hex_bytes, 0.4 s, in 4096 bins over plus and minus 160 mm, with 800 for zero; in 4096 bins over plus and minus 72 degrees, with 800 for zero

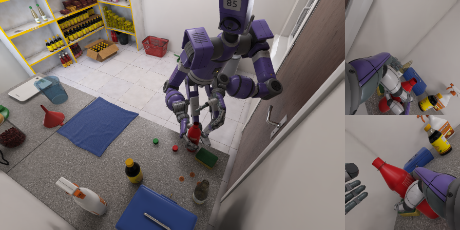R 130 664 402, 78 13 -61, -61 -2 -79, 54, tips 15 11 124, 21 85 125, 4 75 125, -12 78 122. L 148 558 459, -78 26 -57, -59 0 81, 86, tips 15 4 124, 21 -97 125, 4 -97 125, -13 -98 121. Camera 1632, 0 76 65, 100 0 0

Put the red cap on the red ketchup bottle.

7FA7FE7E38008008001AB7FE7AC80280181580E7FF8AE8018008A980080080080080080080019B800800800800800800800800800800800800
